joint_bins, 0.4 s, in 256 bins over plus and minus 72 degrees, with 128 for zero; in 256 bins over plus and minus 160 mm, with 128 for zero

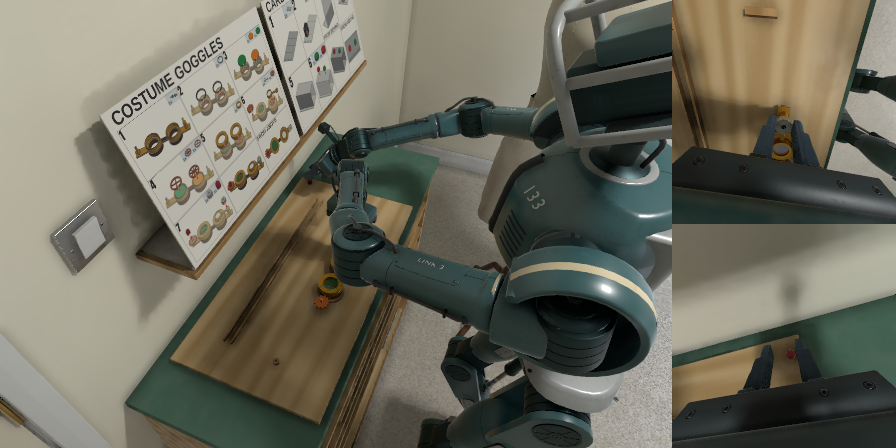R joints 55 41 -71 70 34 -40 -132, 671 -314 63, 71 -4 -70, -5 -100 0, 31. L joints 78 -8 -101 61 85 -76 151, 460 -101 72, -1 0 -100, -99 16 1, 22. Torso joints 443. Base. Camera 196 625 911, 27 -65 -71, -92 -39 0

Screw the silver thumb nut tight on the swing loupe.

128 128 128 128 128 128 128 72 129 128 127 128 130 129 44 44 127 128 128 128
